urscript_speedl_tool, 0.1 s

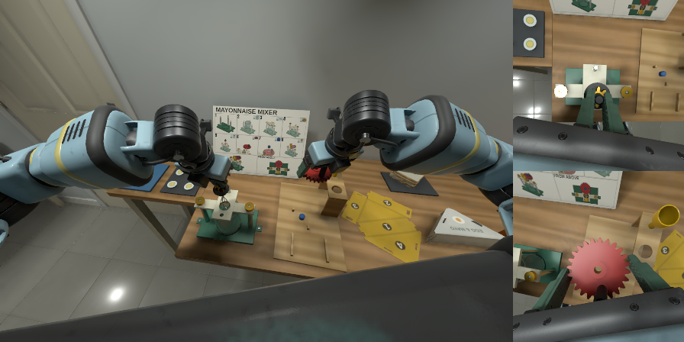R 170 334 350, -8 93 36, 97 -1 25, 89. L -102 345 314, 13 93 34, 95 -1 -32, 13. Base. Head -8 44. Camera 582, 0 70 72, 100 0 0

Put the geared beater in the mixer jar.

speedl(in_tool([0.000, 0.000, 0.000, 0.00, 0.00, 0.00]), a=5) # right
rq_move(75) # right
speedl(in_tool([-0.047, 0.002, 0.121, 0.00, 0.00, 0.00]), a=5) # left
rq_move(255) # left
set_base([0.000, 0.000, 0.00])
set_head([0.00, 0.00])
